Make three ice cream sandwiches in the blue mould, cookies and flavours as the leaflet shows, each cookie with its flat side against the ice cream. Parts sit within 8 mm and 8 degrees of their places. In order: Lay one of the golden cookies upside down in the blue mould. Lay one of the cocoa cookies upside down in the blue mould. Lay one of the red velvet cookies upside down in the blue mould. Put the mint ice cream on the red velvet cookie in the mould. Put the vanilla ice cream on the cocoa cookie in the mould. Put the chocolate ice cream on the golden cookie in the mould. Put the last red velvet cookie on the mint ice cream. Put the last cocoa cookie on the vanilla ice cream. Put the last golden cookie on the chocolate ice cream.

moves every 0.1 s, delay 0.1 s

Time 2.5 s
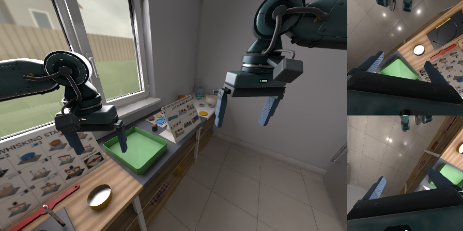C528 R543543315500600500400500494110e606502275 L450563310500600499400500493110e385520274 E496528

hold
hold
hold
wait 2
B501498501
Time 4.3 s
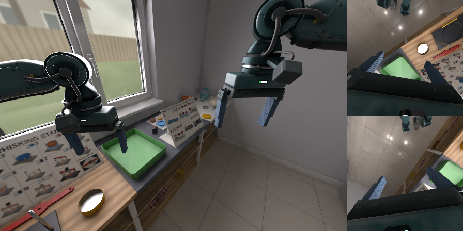C528 R543543315500600500400500494110e605502273 L450563310500600499400500493110e384520274 E496528

B516477514
B517475515
B519474516
B520473517
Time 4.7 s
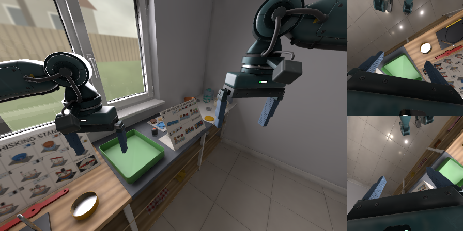C528 R543543315500600500400500494110e605502273 L450563310500600499400500493110e384520274 E496528

B521471518
B521470519
B522469520
B523468520
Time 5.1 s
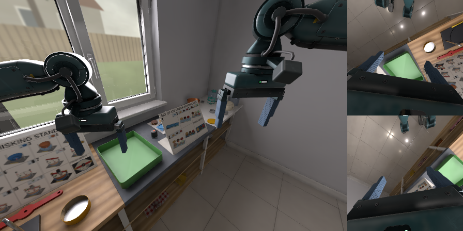C528 R543543315500600500400500494110e605502273 L450563310500600499400500493110e384520274 E496528

B524467520
B525466521
B525465522
B526464522
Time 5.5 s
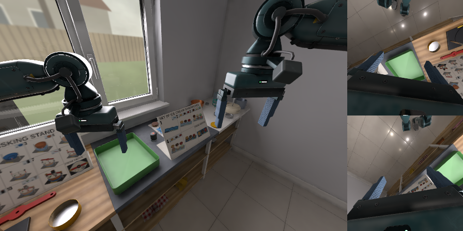C528 R543543315500600500400500494110e606502275 L450563310500600499400500493110e385520274 E496528

B527464523
B527463523
B527463523
B528462524
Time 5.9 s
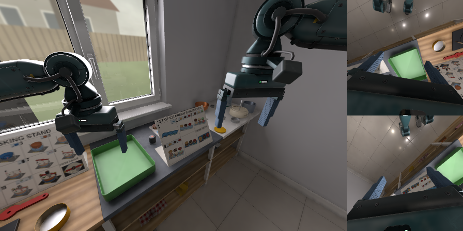C528 R543543315500600500400500494110e605502272 L450563310500600499400500493110e383520273 E496528

B528461524
B528461524
B529461525
B529461525
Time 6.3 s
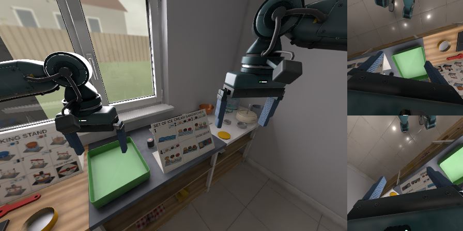C528 R543543315500600500400500494110e604502272 L450563310500600499400500493110e383520273 E496528

B529460525
B529460525
B529460525
B529461524
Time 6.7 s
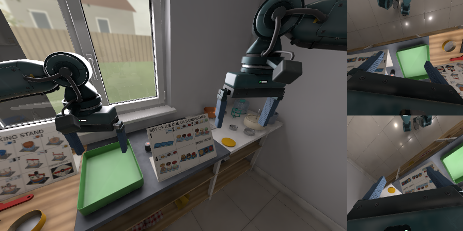C528 R543543315500600500400500494110e604502272 L450563310500600499400500493110e383520273 E496528

B528461524
B528461525
B528461525
B528461524
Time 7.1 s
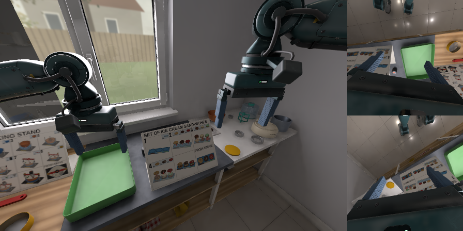C528 R543543315500600500400500494110e605502272 L450563310500600499400500493110e383520274 E496528

B528462523
B528462523
B527463523
B526464523
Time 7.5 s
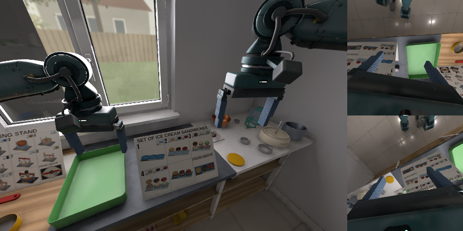C528 R543543315500600500400500494110e605502272 L450563310500600499400500493110e383520273 E496528

B526465522
B525465522
B524466521
B524467521
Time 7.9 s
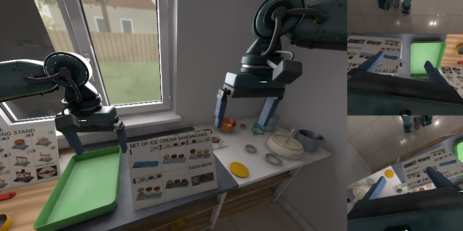C528 R543543315500600500400500494110e606502275 L450563310500600499400500493110e385520274 E496528

B523468520
B522469519
B521471518
B521472518
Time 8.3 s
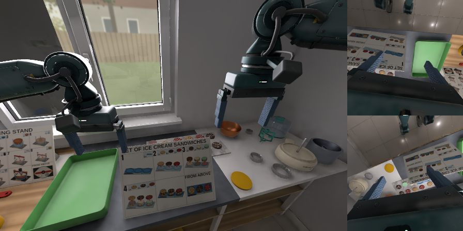C528 R543543315500600500400500494110e605502273 L450563310500600499400500493110e384520273 E496528

B520473517
B519474516
B517475515
B516477514
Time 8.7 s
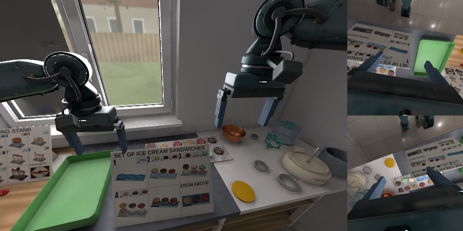C528 R543543315500600500400500494110e606502275 L450563310500600499400500493110e385520274 E496528

B515478514
B515480513
B514481512
B512483510
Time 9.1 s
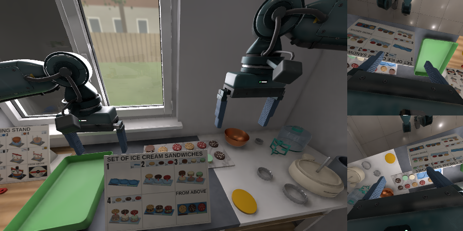C528 R543543315500600500400500494110e606502275 L450563310500600499400500493110e385520274 E496528

B511484509
B510486508
B508488508
B507490507
